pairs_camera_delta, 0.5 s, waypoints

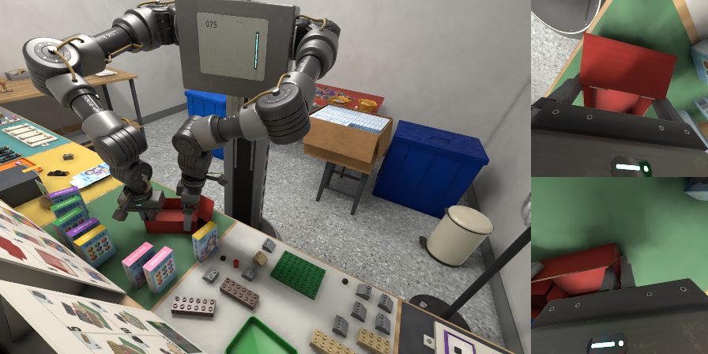R -356 138 753, -9 73 67, -99 -4 -9, 6. L -236 115 776, -23 80 55, 6 58 -82, 110. Base. Camera 592, 8 -82 -57

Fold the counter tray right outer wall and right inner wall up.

R: position x=+0 y=+0 z=+0 rotation rx=-0.1 ry=+0.0 rz=+0.1 grip=+2 | L: position x=-23 y=-71 z=+10 rotation rx=-0.4 ry=-2.0 rz=+3.4 | base forward=+0 left=+0 turn_left=+0.0
